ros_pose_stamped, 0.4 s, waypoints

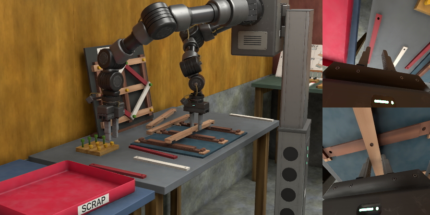R 326 11 849, 1 0 -100, 98 -19 1, 29. L 481 561 932, 0 0 -100, -15 -99 0, 34. Base. Camera -353 2195 1432, 35 -91 -21, -93 -36 0
right_pose: {position: {x: 0.3257, y: 0.0105, z: 0.8493}, orientation: {x: 0.771, y: 0.637, z: 0.002, w: 0.002}}
right_gripper: {position: 0.0288}
left_pose: {position: {x: 0.4815, y: 0.5606, z: 0.9320}, orientation: {x: -0.997, y: 0.075, z: 0.000, w: 0.000}}
left_gripper: {position: 0.0338}
base: {forward: 0.0000, left: 0.0000, turn_left: 0.000}

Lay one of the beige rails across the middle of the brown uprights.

right_pose: {position: {x: 0.3257, y: 0.0105, z: 0.8453}, orientation: {x: 0.774, y: 0.633, z: 0.003, w: 0.000}}
right_gripper: {position: 0.0000}
left_pose: {position: {x: 0.4812, y: 0.5605, z: 0.9324}, orientation: {x: -0.997, y: 0.073, z: 0.000, w: 0.000}}
base: {forward: 0.0000, left: 0.0000, turn_left: 0.001}
